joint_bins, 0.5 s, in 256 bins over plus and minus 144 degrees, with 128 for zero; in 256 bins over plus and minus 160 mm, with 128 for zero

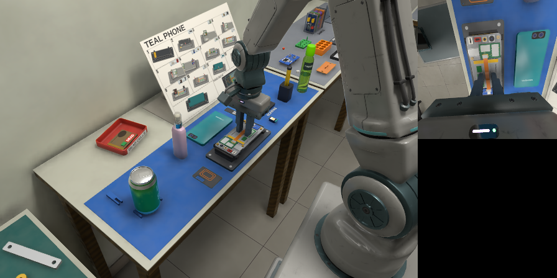R joints 22 24 -8 125 6 32 -118, 414 -193 785, 0 0 -100, 100 -10 0, 17. Torso joints 404. Base. Camera 120 431 1359, 41 -62 -67, -84 -55 0

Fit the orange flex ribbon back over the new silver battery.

128 127 128 128 128 129 129 40 128 128 128 128
